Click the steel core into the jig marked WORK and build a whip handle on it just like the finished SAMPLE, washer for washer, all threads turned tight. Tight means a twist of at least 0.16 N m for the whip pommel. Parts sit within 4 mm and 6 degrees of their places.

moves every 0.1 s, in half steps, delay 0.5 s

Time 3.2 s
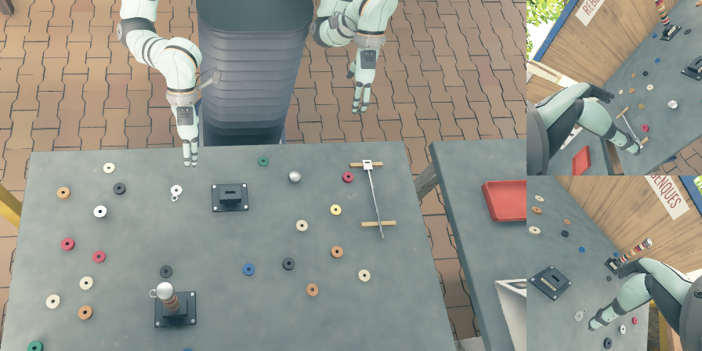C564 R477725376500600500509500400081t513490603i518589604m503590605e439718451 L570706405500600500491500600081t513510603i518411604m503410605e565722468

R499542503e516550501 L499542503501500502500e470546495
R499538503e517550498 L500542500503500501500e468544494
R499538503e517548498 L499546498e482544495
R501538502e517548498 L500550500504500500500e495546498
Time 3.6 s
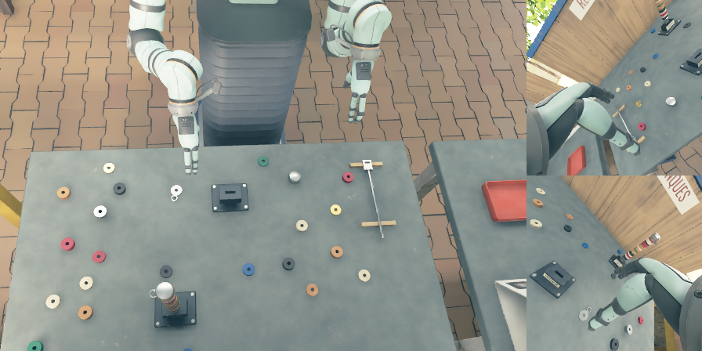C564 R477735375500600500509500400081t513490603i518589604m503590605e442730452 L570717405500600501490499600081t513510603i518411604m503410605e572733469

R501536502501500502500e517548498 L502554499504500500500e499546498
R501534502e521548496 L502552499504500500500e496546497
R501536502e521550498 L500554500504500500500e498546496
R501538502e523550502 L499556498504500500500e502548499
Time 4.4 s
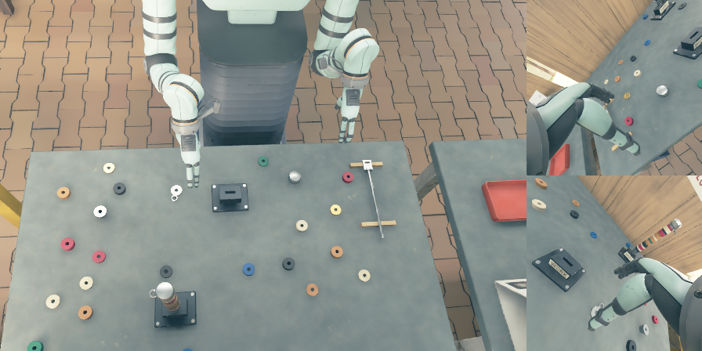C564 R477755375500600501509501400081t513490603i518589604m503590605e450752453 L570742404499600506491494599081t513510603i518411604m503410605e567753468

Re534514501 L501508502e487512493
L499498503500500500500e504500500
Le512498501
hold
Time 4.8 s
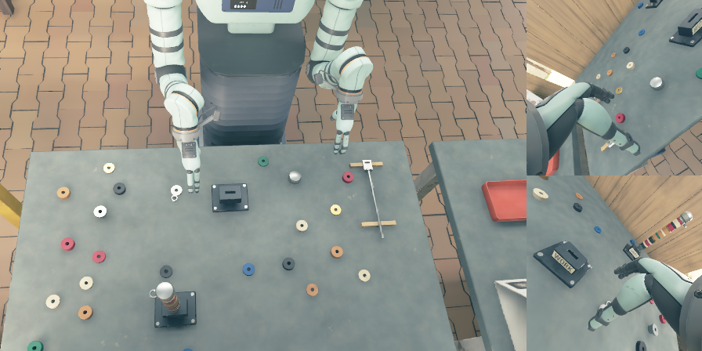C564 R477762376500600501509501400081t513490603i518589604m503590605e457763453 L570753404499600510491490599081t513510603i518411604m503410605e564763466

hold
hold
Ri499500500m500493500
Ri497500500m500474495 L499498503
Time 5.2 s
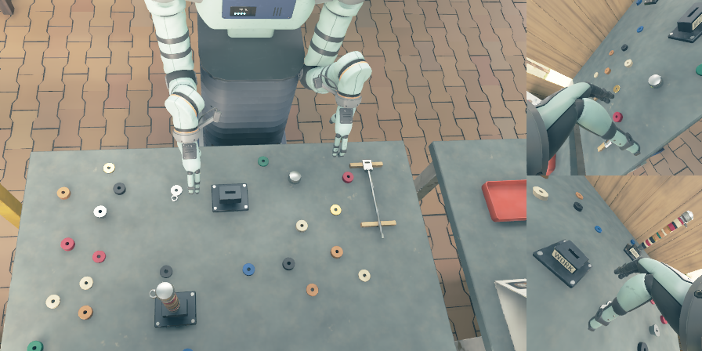C564 R477762376500600500509500400081t513490603i518589604m503590605e462765453 L570753404499600509491490599081t513510603i518411604m503410605e562765466

Ri496500500m501455478
Ri496500500m502456461
Rm501473463
Rm500490478
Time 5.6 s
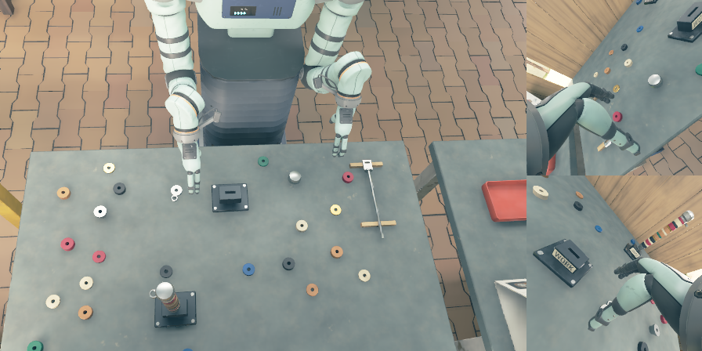C564 R477762375500600500509500400081t513490603i518589604m503588605e462765453 L570753403499600510491490599081t513510603i518411604m503410605e562765465

Rm501498494
Rm500499497
hold
Li499500500m500507500
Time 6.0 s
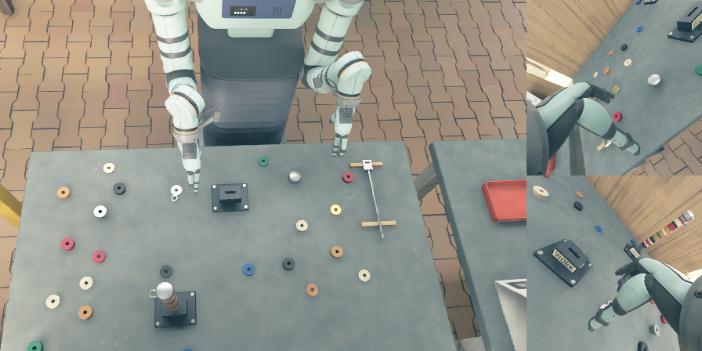C564 R477762376500600500509500400061t513490603i513588604m505539571e462765453 L570753404499600510491490599081t513510603i518411604m503410605e562765466

Li497500500m500525495
Li496500500m501545478
Li496500500m502545461
Lm501528463
Lm500510478
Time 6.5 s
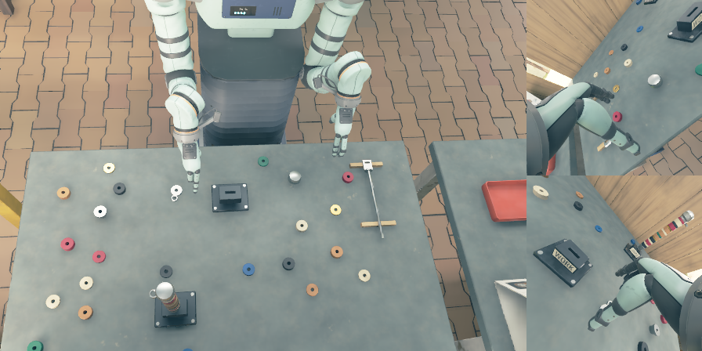C564 R477762376500600500509500400060t513489603i513588604m505537563e462765453 L570753404499600510491490599081t513510603i518411604m503412605e562765466

Lm501502494
Lm500500497
Rt500503501i500497501 Lt500497501i500504501
R499494503t500508501i500492498 L501496502t500492501i500508499m500500498
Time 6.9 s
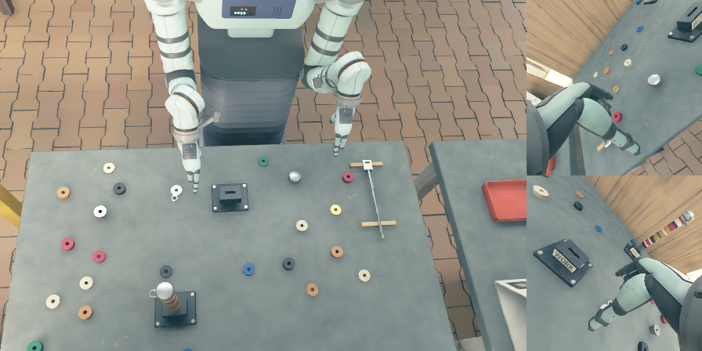C564 R477762376500600500509500400060t513489603i513588604m505537563e462765453 L570753404499600510491490599061t513510603i513412604m505462571e562765466

Rt500511497i500488493e488498495 L501494502t500489497i500512492
Rt500512493i500488489 Lt500488493i500510490e487496495
Rt500511488i500490488 Lt500489488i500510487
R501496502t500510489i500497494 Lt500490488i500508492
Rt500504493i500497496 Lt500494493i500503496
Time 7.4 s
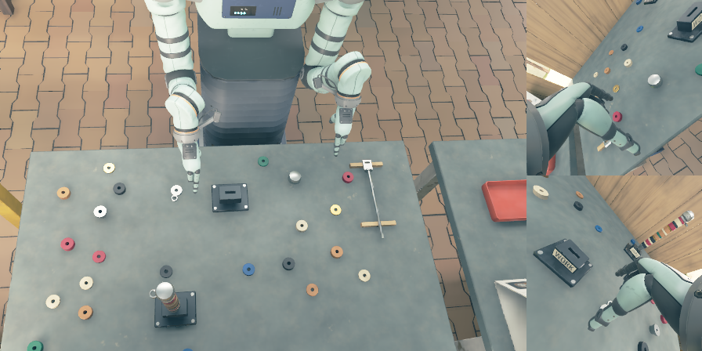C564 R477762376499600500509501400058t513491604i513586605m505537563e462765453 L570753404499600510491490599058t513509604i513415605m505463563e562765466

Rt500503497i500501500 Lt500496496i500503499
Rt500504500i500494498m500500499 L499498503t500497499
R499496503t500500499i500498499m501500500 L499496503i501505499m500500499
Rt500504500i500496499m500500499 Lt500494499i501507498m500500497
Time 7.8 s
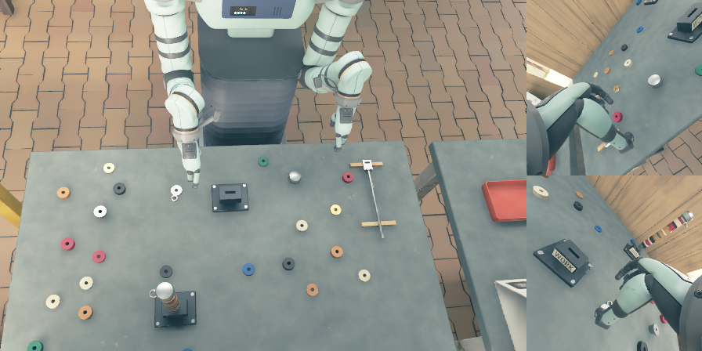C564 R477762376499600500509500400035t513506596i513570594m505537563e461765453 L570753404499600510491490599035t513494596i513430594m505463563e560764465

Rt500500499i500501500m500500501 Lt500499500i500499500m500500499
Lm500500501
hold
Ri500501500 Lt500501500
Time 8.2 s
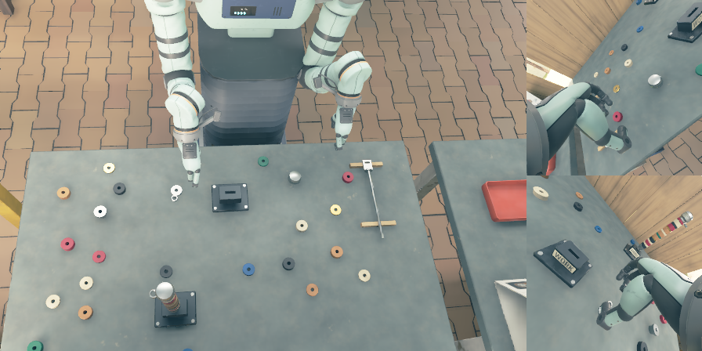C564 R477762376499600500509500400028t513511592i513567592m505537562e461765453 L570753404499600510491490599027t513489591i513434592m505463563e560764465

R503498501499498498500
R512500496501490497500m500500499e485498492
R501496502500500500500e499500498
hold
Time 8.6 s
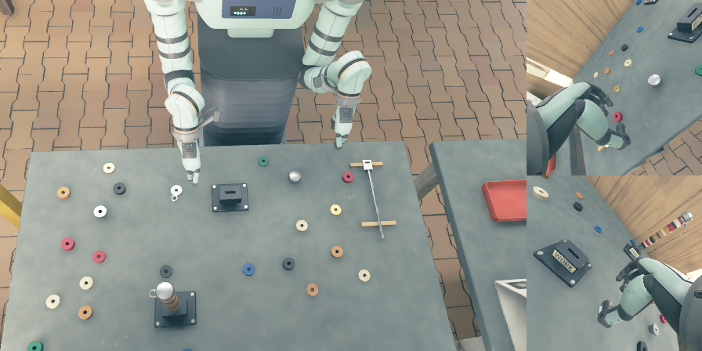C564 R477761376500600500509500400027t513512591i513567591m505536563e461765452 L570753404499600510491490599025t513486591i513435591m505463562e560764465

hold
R499498503
hold
hold
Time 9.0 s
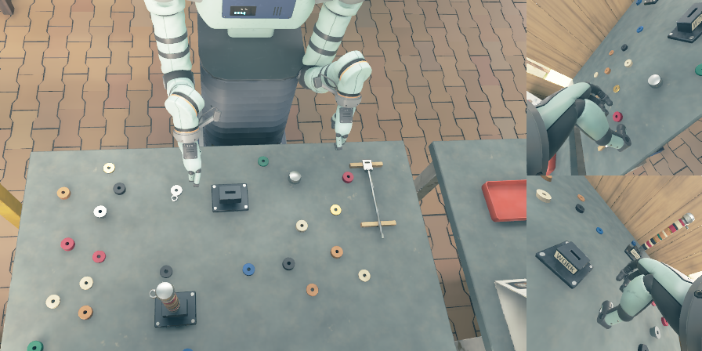C564 R478762375500600501513501401028t513511591i513567591m505537563e460765452 L570753404499600510491490599026t513487591i513434592m505463563e560764465

R494496496501498497500e487498493 L505498493500506500500
R483492488501496493500e469496482 L516502479498514501500e558504487
R472490480502494486500e454494474 L526506462498522501500e609502481
R464488473505490482500e442490469 L536510451498530501500e640492480
R457486468505488478500e427482465 L541510444497536504500e636480482
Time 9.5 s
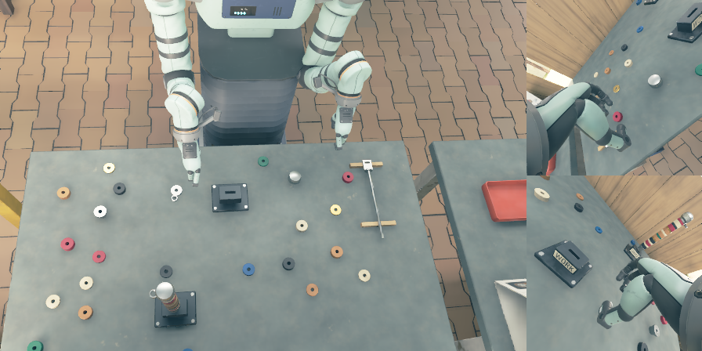C564 R477762376500600500510500401028t513511591i513567591m505537562e461765453 L570753404499600510491490599026t513487591i513434592m505463563e560764465

R452484466504488476500e423478467 L544510440497536504500e594474478
R452484466504488476500e442476469 L544508440496536502500e553476471
R455486469505490478500 L540508442495536503500e531478469
R462486474503492483500 L536508451495530503500e521480470
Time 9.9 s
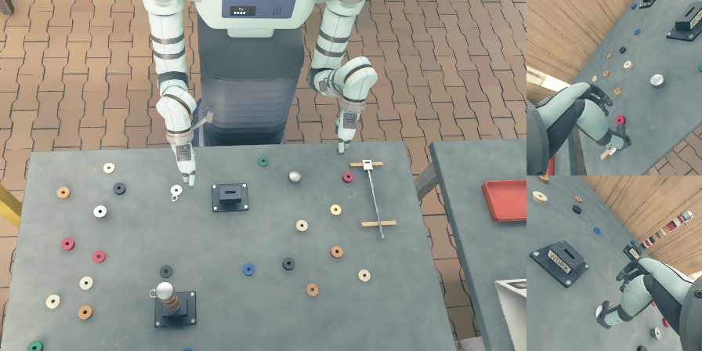C564 R473760372507600502514501401028t513511591i513567591m505537562e451763447 L574755397500600510503490599026t513487591i513434592m505463563e579764461

R472488480502494486500 L529506463496524502500e513482476
R483492488500496491500 L518500478498516501500
L505498493
R499496503500500500500
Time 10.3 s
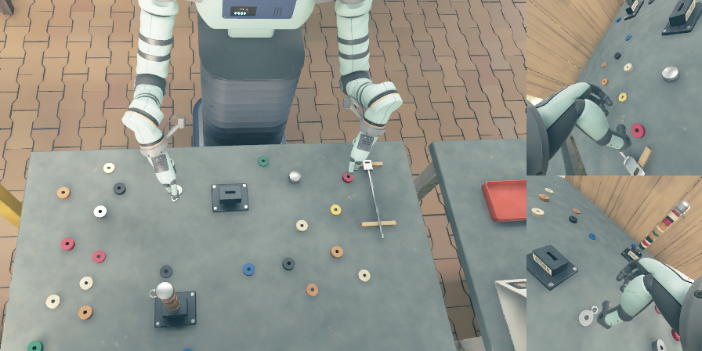C564 R464758364524597508523502403028t513511591i513567591m505537562e439759440 L584758384501600509530491595026t513487591i513434592m505463563e594759455

hold
hold
L497496499497504499500
L483496493499518498500e508492489
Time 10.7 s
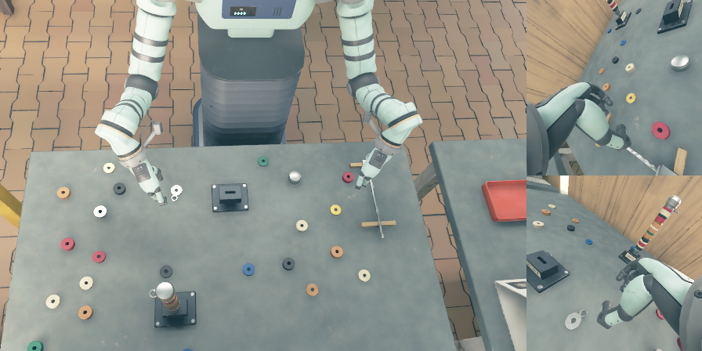C564 R459756360532594510528501404028t513511591i513567591m505537562e436756438 L589759377501600507545493589026t513487591i513434592m505463563e596756452

R499498503 L459498485500542496500e524478477
L440504483499566494500e538464468
L435512486502582495500e549448460
L445522494506590499500e557432454
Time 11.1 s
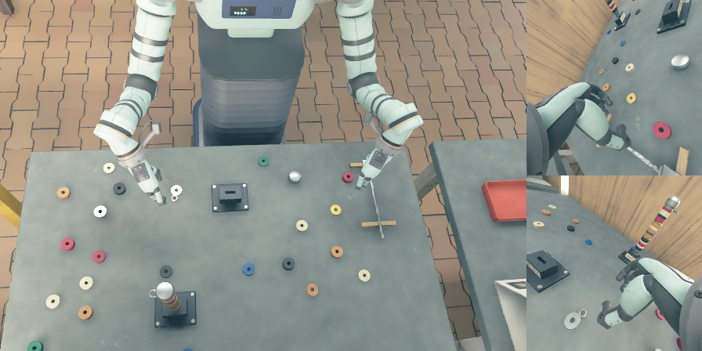C564 R459756361532594511528501404028t513511591i513567591m505537562e436756438 L589759377501600507545493589026t513487591i513434592m505463563e596756452

L474530502511588504500e563420455
L513534505513574507500e565408461
L555530502511554513500e564402471
L589518496505532515500e558404482
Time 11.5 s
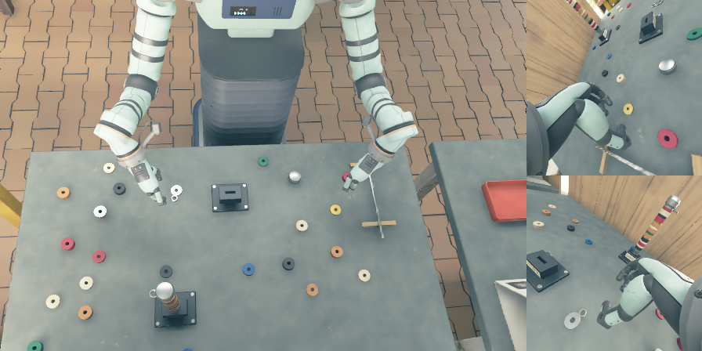C564 R459756361532594510528501404028t513511591i513567591m505537562e436756438 L579760373508600505574491566026t513487591i513434592m505463563e604748446

L614504490498512514500e552408492
L621490487492498511500e542420499
L611482485487492506500e530438503
L586482489487492502500e519456502
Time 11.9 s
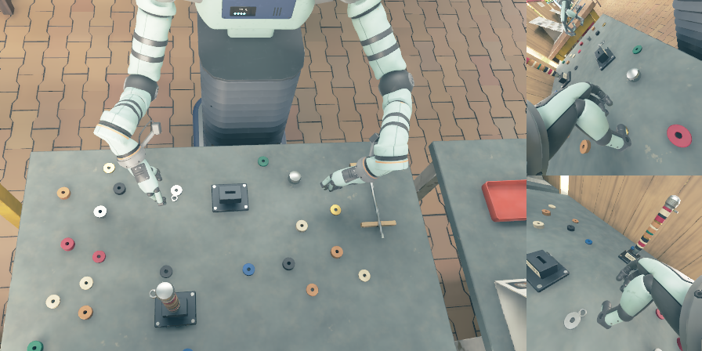C564 R459756360532594510528501404028t513511591i513567591m505537562e436756438 L579769373508599508599491508026t513487591i513434592m505463563e618729438

L548486494491494500500e509476500
L517492498e501492497
hold
L497496504
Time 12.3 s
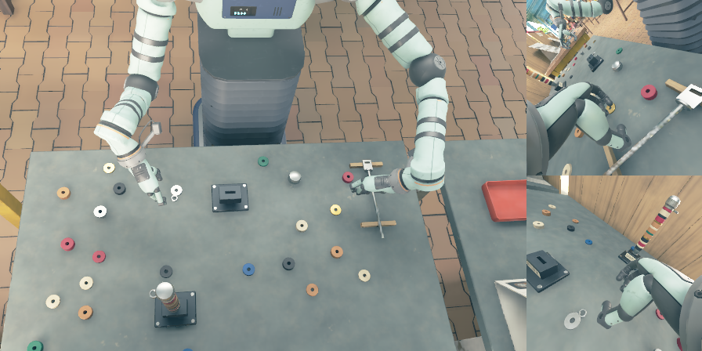C564 R459756361532594510528501404028t513511591i513567591m505537562e436756438 L600769370501600505600499504026t513487591i513434592m505463563e628712438

hold
hold
R503494501500494500500
R511492495497484499500e476486487
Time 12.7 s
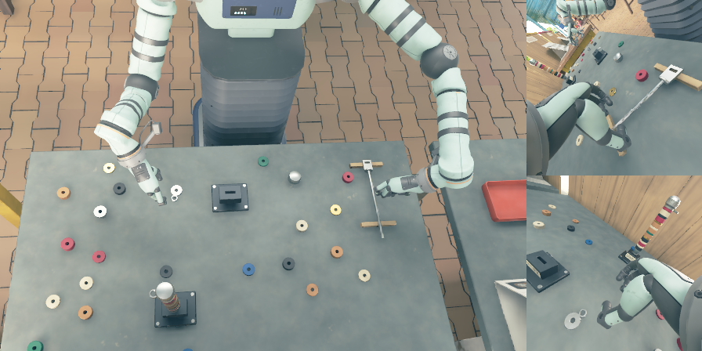C564 R459756361532594511528501404028t513511591i513567591m505537562e436757438 L610767368500600500600500508026t513487591i513434592m505463563e630709438

R516490492497474499500e451472482
R516490492499466498500e435458477
R508492494502460495500e420442473
R488498495507462492500e407424475
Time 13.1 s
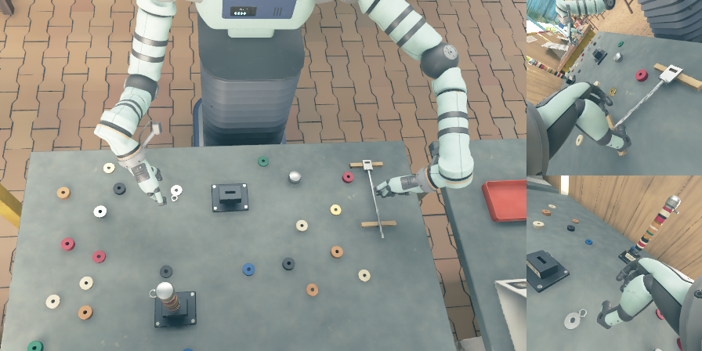C564 R459756361532594511528501404028t513511591i513567591m505537562e436756438 L610767368500600500600500508026t513487591i513434592m505463563e630709439

R460500495512474492500e403408481
R428494494513488489500e405396489
R397486486512504488500e412390499
R374476480508520489500e424390509
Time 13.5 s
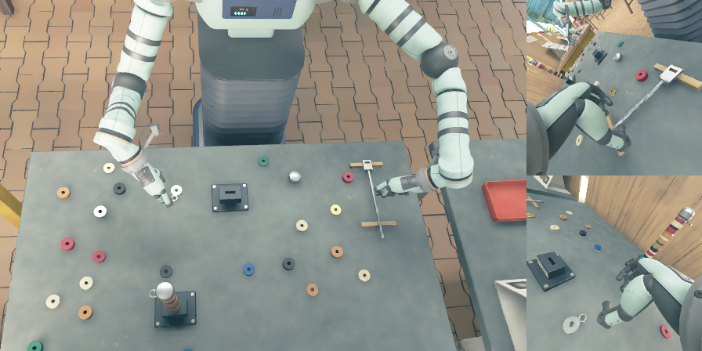C564 R463755359529594517548501412028t513511591i513567591m505537562e422747433 L610767368500600500600500508026t513487591i513434592m505463563e630709439

R361464476503530492500e438396515
R362458479497534495500e453410519
R378458485495532498500e468430520
R411464491494526501500e480452514
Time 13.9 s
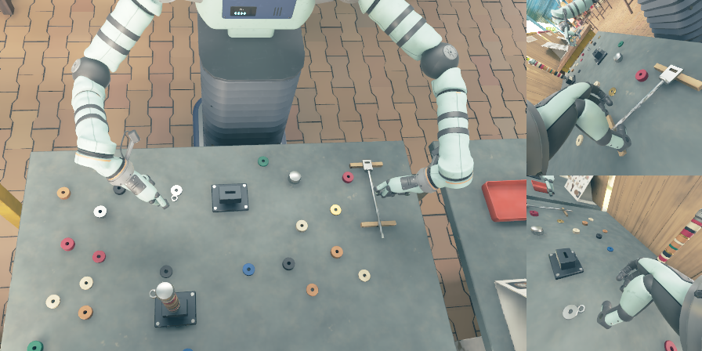C564 R452755357531590530562504422028t513511591i513567591m505537562e402726431 L610767368500600500600500508026t513487591i513434592m505463563e630709439

R452480497496514500500e491476509
R485490501
R498496501
hold
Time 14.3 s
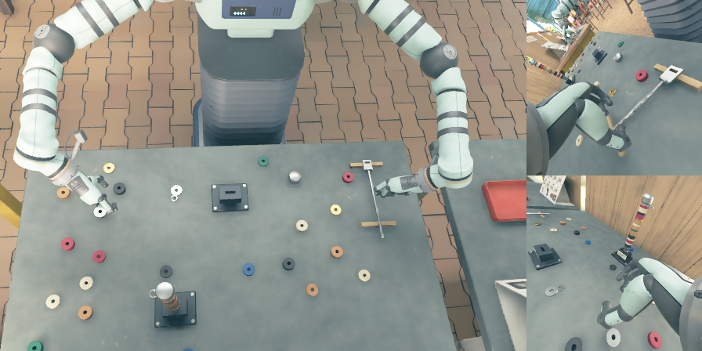C564 R423748352542588523543502410028t513511591i513567591m505537562e390706436 L610767368500600500600500508026t513487591i513434592m505463563e630709439

hold
hold
R502496504
R502496504
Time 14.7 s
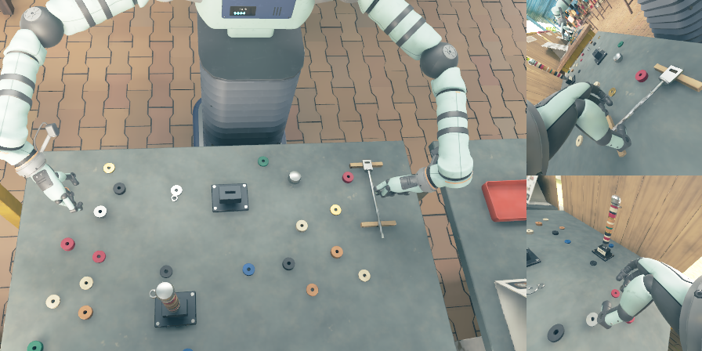C564 R414744350544588517535500406028t513511591i513567591m505537562e389702437 L610767368500600500600500508026t513487591i513434592m505463563e630709439

R502496504
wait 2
L487516502500498500500t500496500i500504500
L477534503t501495500i501505500
L477540503500498500500i501505500
L480538501500498500500i501505500
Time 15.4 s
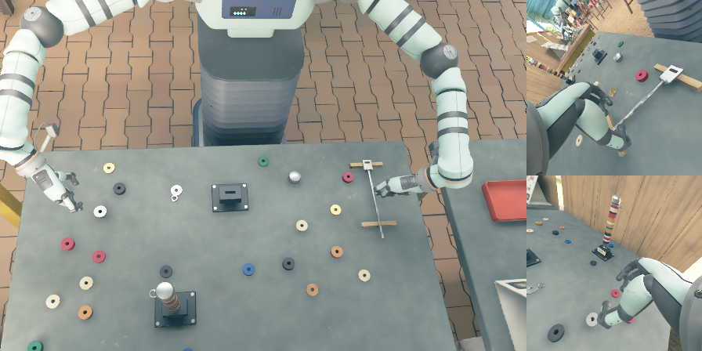C564 R414744350544588517535500406028t513511591i513567591m505537562e388702437 L610767368500600500600500508026t513487591i513434592m505463563e630709439

L486534503500498500500
L493528504t500499500
L499524503t500498500
L499520503t500500499i500502499
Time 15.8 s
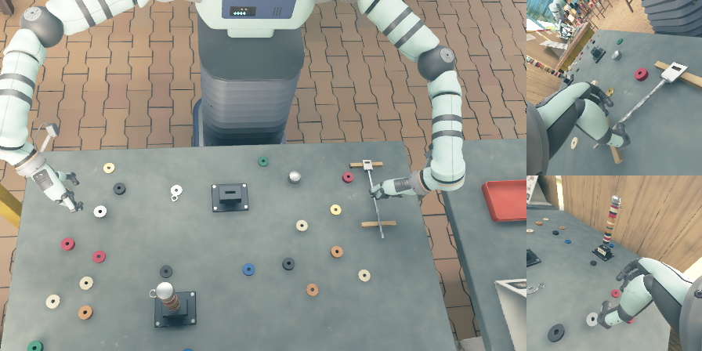C564 R414744350544588517535500406028t513511591i513567591m505537562e388702437 L606773368500600500600500509020t514483591i514438592m505463563e628712438

L499512503t500496499i501506498m500500498
Lt500500499i500501500m500500499
Lt500496499i500503499m500500499
Lt500499500i500501501m500500501
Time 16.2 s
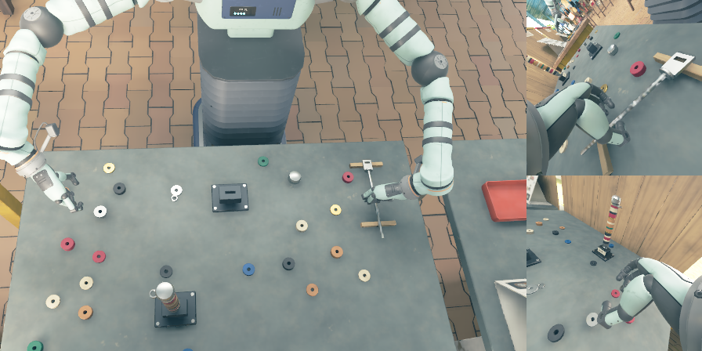C564 R414744350544588517535500406028t513511591i513567591m505537562e388702437 L604780368500600500600500510016t514481591i514442592m505463563e626716437

Lt500497501i500504501
Lt500497501
Lt500496501i500504501
Lt501496500i501505500
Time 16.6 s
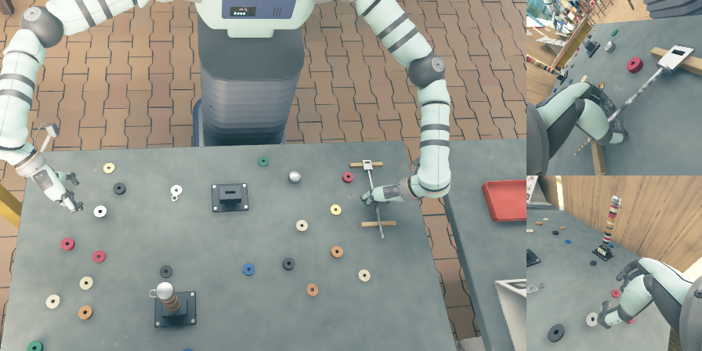C564 R414744350544588517535500406028t513511591i513567591m505537562e388702437 L604782368500600500600500510012t514478589i515445591m505463561e625717437

Li501505500
Lt501497500i501506500
Lt500497500i500505500
hold
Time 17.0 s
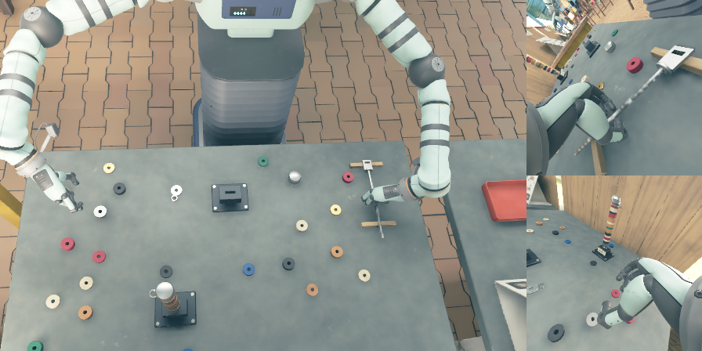C564 R414744350544588517535500406028t513511591i513567591m505537562e388702437 L604782368500600500600500510007t514476591i515448592m505463562e625717437

Lt500501500i500501499
Lt501494496i502507495m500500499
Lt501487492i503513490m500500497
Lt502482489i504517487
